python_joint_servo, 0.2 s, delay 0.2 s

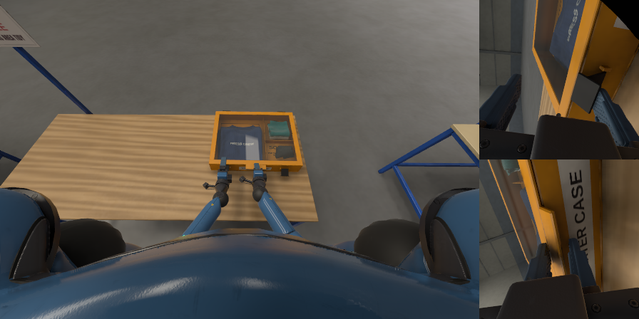R joints -25 -8 82 -60 -26 159, 526 -98 85, 88 0 -47, -47 0 -88, 25. L joints -29 -11 85 -82 -28 1, 516 86 124, 95 -1 -31, -31 0 -95, 91. Torso joints 817. Base. Head 0 60. Camera 93 0 926, 50 0 -87, 0 -100 0
right.servo_j([-0.440, -0.146, 1.424, -1.040, -0.453, 2.782])
right.gripper.move(0.025)
left.servo_j([-0.513, -0.197, 1.482, -1.431, -0.483, 0.012])
left.gripper.move(0.091)
torso.move(0.817)
base.move(0.000, 0.000, 0.000)
head.move(0.001, 1.048)

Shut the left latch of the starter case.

right.servo_j([-0.436, -0.135, 1.403, -1.001, -0.455, 2.747])
right.gripper.move(0.023)
left.servo_j([-0.506, -0.191, 1.482, -1.419, -0.477, -0.004])
head.move(0.003, 1.046)
